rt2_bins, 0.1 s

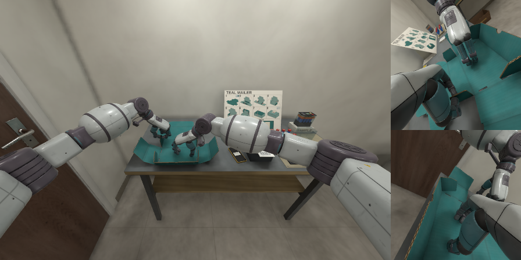R 785 62 24, 11 -1 -99, 26 96 2, 59, tips 22 18 153, 29 99 154, 6 98 154. L 896 212 50, 16 14 -98, -17 98 12, 0, tips 24 -45 133, 28 -66 135, 8 -54 88. Base. Head 0 34. Camera 236 0 560, 83 0 -56, 0 -100 0

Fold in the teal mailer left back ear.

0 128 128 128 128 128 128 129 128 128 128 128 128 128 128 128 128 122 128 129 129 118 125 255 128 128 128 128 128 128 128 128 127 128 128 128 128 128
